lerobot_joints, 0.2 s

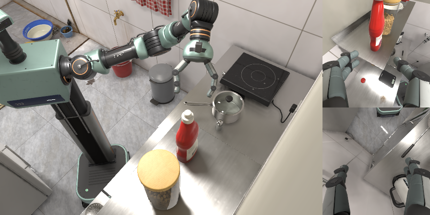R joints 58 0 58 0 -116 -90, 656 -236 1214, 0 0 -100, 0 100 0, 126, tips 0 -75 146, 12 74 147, -12 74 147. L joints 51 100 69 -67 97 -121, 387 638 1641, 77 -25 -59, -31 -95 0, 80, tips 0 49 146, 12 -48 147, -12 -48 147. Torso joints 937. Camera 874 531 2272, -57 1 -82, 11 99 -7
{"right_j1.pos": 57.5, "right_j2.pos": 0.0, "right_j3.pos": 58.1, "right_j4.pos": 0.0, "right_j5.pos": -115.6, "right_j6.pos": -90.0, "right_grip.pos": 100, "right_thumb_x.pos": 0.0, "right_thumb_y.pos": -74.9, "right_thumb_z.pos": 145.6, "right_index_x.pos": 11.5, "right_index_y.pos": 73.6, "right_index_z.pos": 146.7, "right_middle_x.pos": -11.5, "right_middle_y.pos": 73.6, "right_middle_z.pos": 146.7, "left_j1.pos": 51.0, "left_j2.pos": 100.2, "left_j3.pos": 68.8, "left_j4.pos": -66.7, "left_j5.pos": 97.3, "left_j6.pos": -120.6, "left_grip.pos": 63, "left_thumb_x.pos": 0.0, "left_thumb_y.pos": 48.9, "left_thumb_z.pos": 145.5, "left_index_x.pos": 11.5, "left_index_y.pos": -48.1, "left_index_z.pos": 147.0, "left_middle_x.pos": -11.5, "left_middle_y.pos": -47.9, "left_middle_z.pos": 146.9, "t1.pos": 937.2}

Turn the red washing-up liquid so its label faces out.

{"right_j1.pos": 57.6, "right_j2.pos": 0.0, "right_j3.pos": 57.9, "right_j4.pos": 0.0, "right_j5.pos": -115.5, "right_j6.pos": -90.0, "right_grip.pos": 100, "right_thumb_x.pos": 0.0, "right_thumb_y.pos": -74.9, "right_thumb_z.pos": 145.6, "right_index_x.pos": 11.5, "right_index_y.pos": 73.6, "right_index_z.pos": 146.8, "right_middle_x.pos": -11.5, "right_middle_y.pos": 73.6, "right_middle_z.pos": 146.8, "left_j1.pos": 57.8, "left_j2.pos": 97.5, "left_j3.pos": 72.1, "left_j4.pos": -73.4, "left_j5.pos": 102.0, "left_j6.pos": -115.6, "left_grip.pos": 63, "left_thumb_x.pos": 0.0, "left_thumb_y.pos": 49.6, "left_thumb_z.pos": 145.4, "left_index_x.pos": 11.5, "left_index_y.pos": -48.0, "left_index_z.pos": 147.1, "left_middle_x.pos": -11.5, "left_middle_y.pos": -48.2, "left_middle_z.pos": 146.9, "t1.pos": 937.3}
